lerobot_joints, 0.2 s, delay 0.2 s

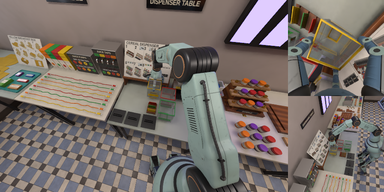R joints -7 43 72 -1 57 22, 595 73 125, 0 0 -100, 97 -25 0, 122, tips 0 -68 147, 60 34 147, -61 34 147. Torso joints 280. Base. Camera 45 204 721, 58 -4 -81, -7 -100 0
{"j1.pos": -6.9, "j2.pos": 43.3, "j3.pos": 72.1, "j4.pos": -1.1, "j5.pos": 57.2, "j6.pos": 22.0, "grip.pos": 86, "thumb_x.pos": 0.0, "thumb_y.pos": -68.5, "thumb_z.pos": 147.2, "index_x.pos": 59.9, "index_y.pos": 33.8, "index_z.pos": 147.0, "middle_x.pos": -61.1, "middle_y.pos": 34.3, "middle_z.pos": 146.7, "t1.pos": 279.9, "forward.pos": 0.0, "left.pos": 0.0, "turn_left.pos": 0.0}

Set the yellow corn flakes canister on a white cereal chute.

{"j1.pos": -7.1, "j2.pos": 38.6, "j3.pos": 69.3, "j4.pos": -1.2, "j5.pos": 64.7, "j6.pos": 22.1, "grip.pos": 76, "thumb_x.pos": 0.0, "thumb_y.pos": -59.9, "thumb_z.pos": 148.3, "index_x.pos": 44.5, "index_y.pos": 25.9, "index_z.pos": 148.7, "middle_x.pos": -45.6, "middle_y.pos": 26.1, "middle_z.pos": 148.7, "t1.pos": 280.0, "forward.pos": 0.1, "left.pos": 0.0, "turn_left.pos": 0.0}
